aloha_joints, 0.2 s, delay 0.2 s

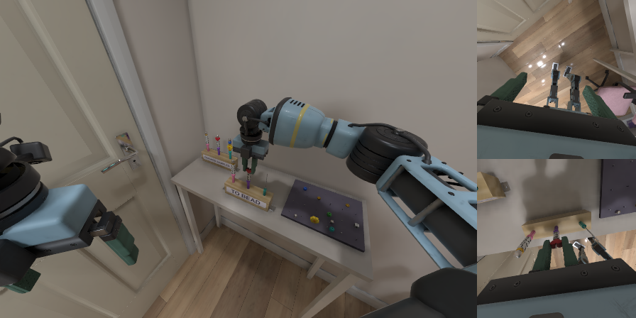R joints 116 25 -88 69 -90 93 -93, 616 -174 962, 0 0 -100, -68 -74 0, 22. L joints 154 44 -99 130 123 -87 83, 329 160 1097, 0 0 -100, 0 -100 0, 110. Torso joints 416. Base. Camera 193 -22 1338, 78 -20 -60, -25 -97 0
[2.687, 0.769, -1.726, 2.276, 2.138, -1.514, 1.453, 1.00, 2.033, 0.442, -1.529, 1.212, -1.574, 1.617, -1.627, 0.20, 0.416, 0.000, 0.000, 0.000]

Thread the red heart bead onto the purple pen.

[2.688, 0.769, -1.726, 2.275, 2.139, -1.514, 1.452, 1.00, 2.034, 0.442, -1.530, 1.213, -1.574, 1.617, -1.627, 0.33, 0.416, 0.000, 0.000, 0.000]
